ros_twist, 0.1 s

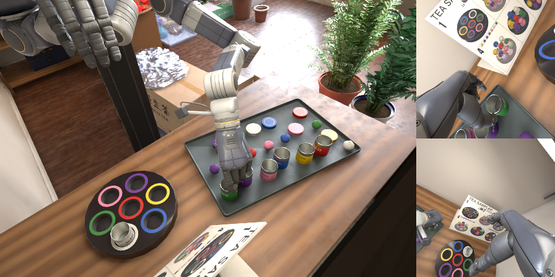R 532 -69 469, 0 0 -100, 100 0 0, 96, tips 15 -12 123, 21 106 124, 4 106 125, -13 107 122, -28 104 102. L 624 91 88, 3 -1 -100, -94 35 -3, 38, tips 15 -11 124, 15 -83 126, 6 -44 74, -10 -40 66, -22 -39 59. Base. Camera 934 -98 624, -62 29 -73, 49 87 -8

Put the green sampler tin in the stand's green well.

right_twist: {linear: {x: 0.000, y: 0.000, z: 0.000}, angular: {x: 0.00, y: 0.00, z: 0.00}}
right_gripper: {position: 0.096}
right_thumb: {thumb_x: 0.000, thumb_y: 0.000, thumb_z: 0.000}
right_index: {index_x: 0.000, index_y: 0.000, index_z: 0.000}
right_middle: {middle_x: 0.000, middle_y: 0.000, middle_z: 0.000}
right_ring: {ring_x: 0.000, ring_y: 0.000, ring_z: 0.000}
right_little: {little_x: 0.000, little_y: 0.000, little_z: 0.000}
left_twist: {linear: {x: 0.003, y: 0.000, z: -0.002}, angular: {x: -0.05, y: -0.01, z: 0.07}}
left_gripper: {position: 0.038}
left_thumb: {thumb_x: 0.000, thumb_y: 0.000, thumb_z: 0.000}
left_index: {index_x: 0.000, index_y: 0.000, index_z: 0.000}
left_middle: {middle_x: 0.000, middle_y: 0.000, middle_z: 0.000}
left_ring: {ring_x: 0.000, ring_y: 0.000, ring_z: 0.000}
left_little: {little_x: 0.000, little_y: 0.000, little_z: 0.000}
cmd_vel: {linear: {x: 0.000, y: 0.000}, angular: {z: 0.00}}
